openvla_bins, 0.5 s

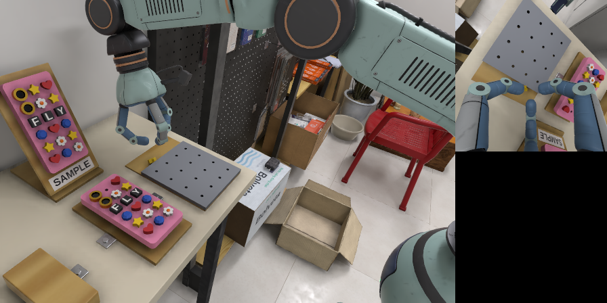R -147 -19 653, 20 90 39, -41 43 -80, 26, tips 0 -21 133, 18 11 133, -18 10 133. Base. Camera 464, 15 -79 -60

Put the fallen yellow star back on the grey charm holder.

122 132 133 118 97 116 47 128 128 128 128 128 128 128 128 128 128 128 128
